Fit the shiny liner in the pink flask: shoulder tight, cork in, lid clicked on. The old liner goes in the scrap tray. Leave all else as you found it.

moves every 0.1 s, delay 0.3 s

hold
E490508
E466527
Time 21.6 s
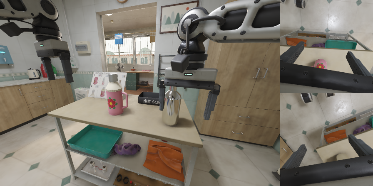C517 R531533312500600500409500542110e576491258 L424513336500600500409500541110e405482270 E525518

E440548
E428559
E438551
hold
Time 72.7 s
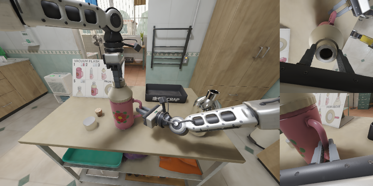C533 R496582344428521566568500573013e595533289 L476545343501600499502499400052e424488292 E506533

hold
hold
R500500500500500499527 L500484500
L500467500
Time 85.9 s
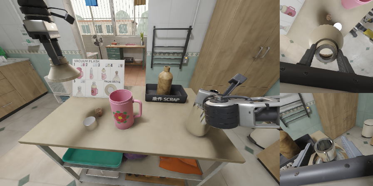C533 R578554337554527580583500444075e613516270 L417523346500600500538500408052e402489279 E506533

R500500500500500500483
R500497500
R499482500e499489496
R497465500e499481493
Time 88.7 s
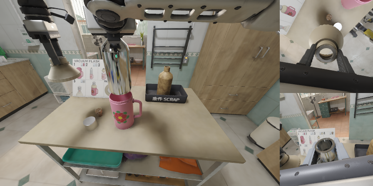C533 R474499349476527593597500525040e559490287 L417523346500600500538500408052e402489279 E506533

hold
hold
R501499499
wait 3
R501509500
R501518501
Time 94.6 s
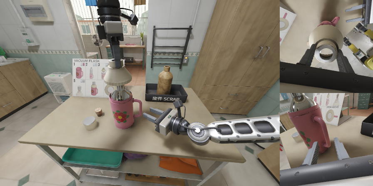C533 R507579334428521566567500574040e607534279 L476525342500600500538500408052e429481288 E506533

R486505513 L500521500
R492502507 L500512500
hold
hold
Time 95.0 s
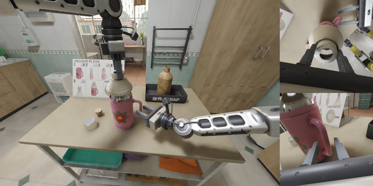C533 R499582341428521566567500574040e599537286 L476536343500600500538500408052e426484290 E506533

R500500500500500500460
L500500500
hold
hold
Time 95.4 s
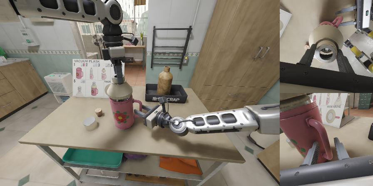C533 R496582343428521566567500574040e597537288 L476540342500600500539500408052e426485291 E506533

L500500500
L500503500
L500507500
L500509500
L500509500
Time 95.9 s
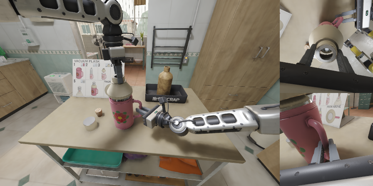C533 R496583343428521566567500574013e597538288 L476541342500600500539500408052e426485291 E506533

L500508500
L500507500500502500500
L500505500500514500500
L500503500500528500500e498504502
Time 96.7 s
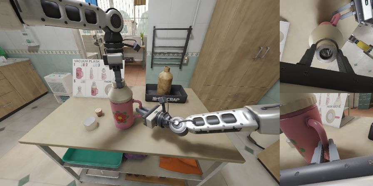C533 R496583344428521566568500574013e597538288 L476545342500600500518500402052e425487292 E506533

L500503501500554500500
L500503501500554500500e497509505
L500503501500554500500
L501503501500553500500
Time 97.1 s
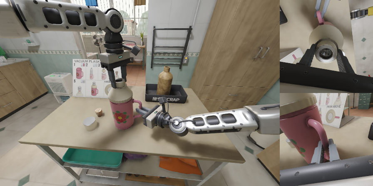C533 R496583344428521566568500574013e597538288 L476546342500600499436500423052e422492295 E506533

L501503502500553500500e498509504
L501502502500554500500
L501503501500554500500
L501503501500554500500e498508503
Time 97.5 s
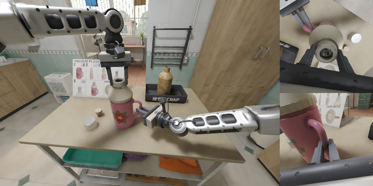C533 R496583344428521566568500574013e597538288 L476546342500600499400500492052e421496297 E506533

L501502501500554499500
L501502501500554500500
L502502501500554500500e498507502
R500499500500500499500 L502502500500554500500
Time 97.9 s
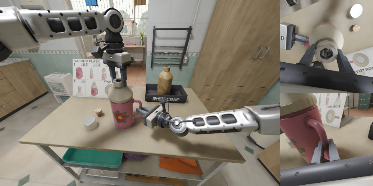C533 R496582344428520566568501574013e597538288 L476545342499600500426500567052e420499298 E506533

L502502500500554499500
L501502500500554499500e498506502
L502502500500554500500
L502502500500554500500
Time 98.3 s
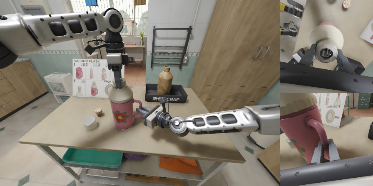C533 R496582343428520566568500573013e597538287 L476545343499600500498500600052e420502299 E506533

L502502500500554500500e500506502
L502502499500554500500
L502501499500554500500
L501501499500554500500e499505502
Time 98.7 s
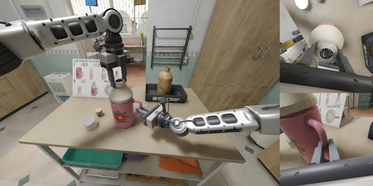C533 R496582343428521566568500574013e597537288 L476546343500600500571500571052e419505301 E506533

L501501499500554500500
L501501499500551500500
L501501499500532500500
hold
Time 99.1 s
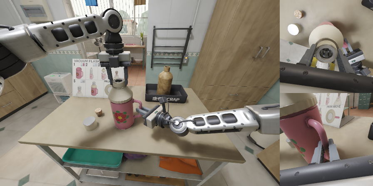C533 R496582343428521566568500574013e597537288 L476546343500600500600500497052e419508301 E506533

L501501499500502500500
R500500501
L501501500500501500515
hold
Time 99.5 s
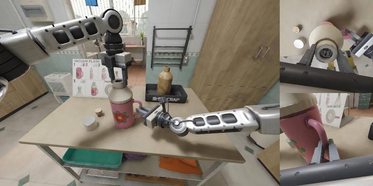C533 R496582343428521566568500574013e597537288 L476546343500600500592500461052e419510302 E506533

L500501500500500500500
hold
L500500500500496500500
L500499500500478500500e499494497
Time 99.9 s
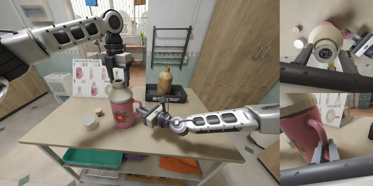C533 R496582343428521566567500574013e597537288 L476546343500600500592500460067e419510302 E506533

L500499500500459500500
L500500500500450500500
L500501500500448500500e499494497
L500500500500448500500
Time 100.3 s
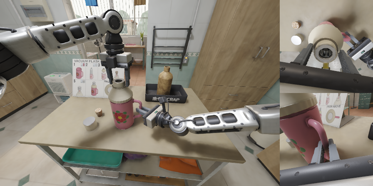C533 R496582343428521566567500574013e597537288 L476546343500600500598500482067e419509302 E506533

L500499500500448500500
L500500500500448500500e500493497
L500500500500448500500
L500499500500449500500
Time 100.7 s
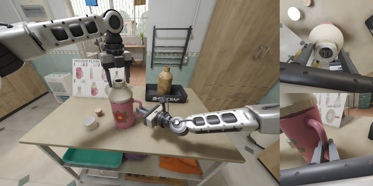C533 R496582343428521566568500574013e597537288 L476546343500600500582500557067e419506301 E506533

L500500500500449500500e500494497
L500500500500448500500
L500500500500448500500
L500500500500448500500e501492496
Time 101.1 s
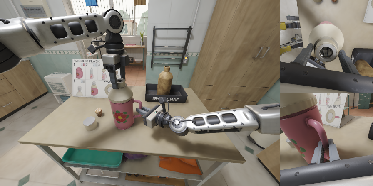C533 R496582343428521566567500574013e597537288 L476546343500600500517500599067e419504300 E506533

L500500500500448500500
L500499499500448500500
L499500500500449500500e501492496
L500500500500449500500
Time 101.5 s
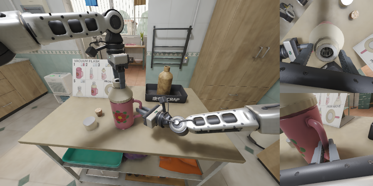C533 R496582343428521566567500574013e597537288 L476546343500600500450500586067e420501299 E506533

L500499500500448500500
L500500500500448500500e502491496
L500500500501448500500
L500500499500448500500
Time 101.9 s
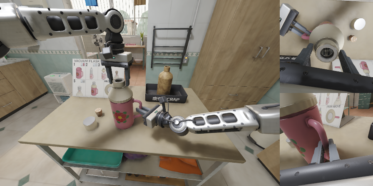C533 R496582343428521566568500574013e597537288 L476546343499600500401499515067e421497297 E506533

L500500500500449499500e502491495
L500500500500449500500
L500499500500448500500
L500500500500448500500e504490494
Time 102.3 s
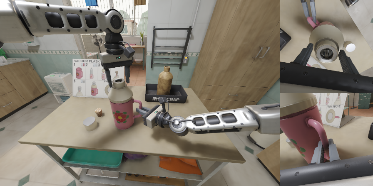C533 R496582343428521566568500574013e597537288 L476546342499600500414499448067e422494296 E506533

L500500500500450500500
L500500500500461500500
L500500500500474500500
L500500500500487500500
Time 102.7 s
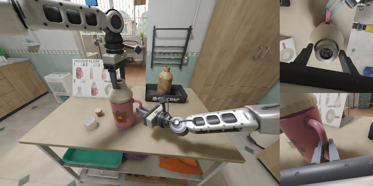C533 R496582343428521566568500574013e597537288 L476546342500600499486499401067e423490294 E506533

L500500500501496500500
hold
L500500500500500500473
L500500500
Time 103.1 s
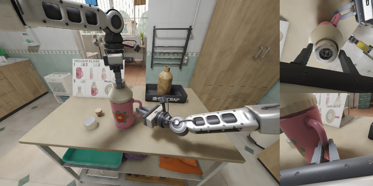C533 R496582343428521566568500574013e597537288 L476546343500600499520499402067e424488293 E506533

hold
hold
L500500500500504500500
L500500500500523500500e499502501
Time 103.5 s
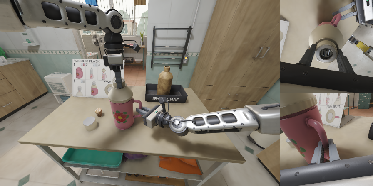C533 R496582343428521566568500574013e597537288 L476546343500600500520500402053e424488292 E506533

L500500500500542500500
L500500500500550500500
L500500500500552500500e496509505
L500500500500553500500
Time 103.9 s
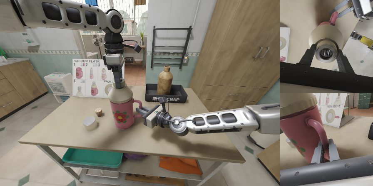C533 R496582343428521566568500574013e597537288 L476546343500600500496500400053e424488293 E506533

L500500500500553500500
L500500500500552500500e497508504
L500500500500552500500
L500500500500552500500
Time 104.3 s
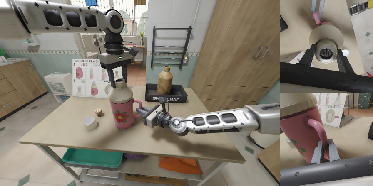C533 R496582344428521566568500573013e597537288 L476546342500600500426500433053e422493295 E506533

L500500500500552500500e499506503
L501500500500552500500
L501500500500553500500
L501500500500553500500e498507503
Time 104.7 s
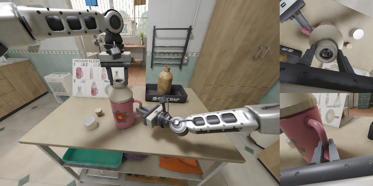C533 R496582344428521566568500573013e597537288 L476546342500600500400500506053e420497297 E506533

L501500500500552500500
L501500500500552500500
L501500500500553500500e499506502
L501500500500553500500
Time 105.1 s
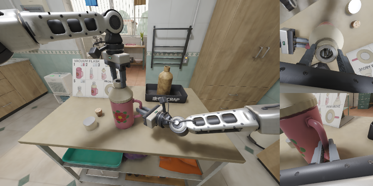C533 R496582343428521566568500573013e597537287 L476546342500600500427500569053e420500298 E506533

L502500499500552500500
L502500499500552500500e499505502
L501500499500553500500
L501500499500553500500
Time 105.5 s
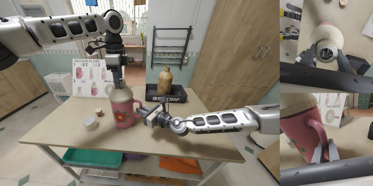C533 R497582343428521566568500573013e597537288 L476546343499600500509500600053e419503300 E506533

L501500499500553500500e500505502
L501500499500552500500
L501500499500552500500
L501500499500553500500e501504502
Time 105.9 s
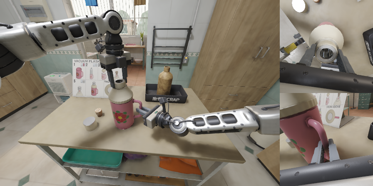C533 R496583343428520566568500574013e597538287 L476547343500600500578500563053e419506301 E506533

L501500499500553500500
L501500499500552500500
L501500499499549500500e502503502
L500500499499531500500
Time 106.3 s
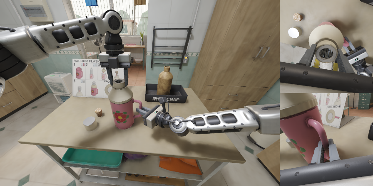C533 R496582343428521566568500574013e597537287 L476546343500600501599500488053e419508302 E506533

L500500499
hold
hold
L500500499500500500515
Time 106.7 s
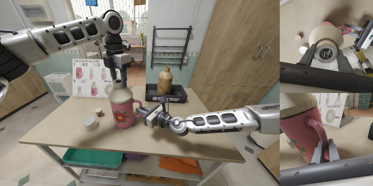C533 R496582343428521566568500574013e597537288 L476547343500600500577500437053e419510302 E506533

hold
hold
hold
L500500500500488500500
